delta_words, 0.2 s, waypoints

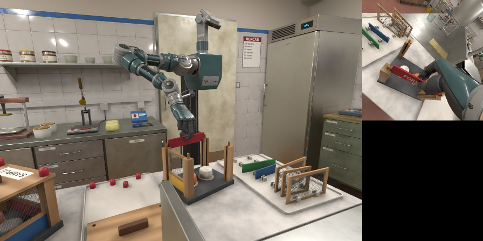R 21 219 761, -1 100 2, 54 2 -84, 1, tips 15 39 124, 24 54 126, 6 56 125, -10 42 56, -22 42 51. Base. Camera 406, 0 19 98, 100 2 0

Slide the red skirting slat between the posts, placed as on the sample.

R left 1 down 5 away 2 tipnear 3 tipright 2 close 1t502511496i498491497m500496498r500501499l501499501 B500500500
